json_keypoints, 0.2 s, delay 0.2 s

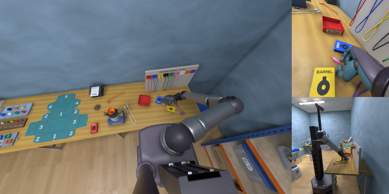R 447 -103 -5, -20 20 -96, 70 71 0, 4, tips 17 33 105, 18 61 107, 6 43 75, -10 40 66, -21 39 59. Base. Camera 9 145 902, 51 -5 -86, -10 -99 0
{"arm": {"points": [471.2, -126.4, 110.0, 438.7, -111.0, -5.1, 455.4, -94.2, -5.2], "thumb": [17.4, 33.3, 105.3], "index": [18.1, 60.8, 106.9], "middle": [6.3, 43.1, 74.6], "ring": [-9.5, 40.2, 66.2], "little": [-21.1, 39.0, 59.3]}, "base": [0.0, 0.0, 0.000]}

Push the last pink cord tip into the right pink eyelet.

{"arm": {"points": [470.2, -126.2, 107.2, 439.2, -109.8, -8.0, 453.3, -95.6, -8.0], "thumb": [17.4, 36.3, 106.1], "index": [18.1, 56.9, 107.8], "middle": [6.2, 43.2, 74.8], "ring": [-9.6, 40.2, 66.6], "little": [-21.0, 39.1, 59.4]}}
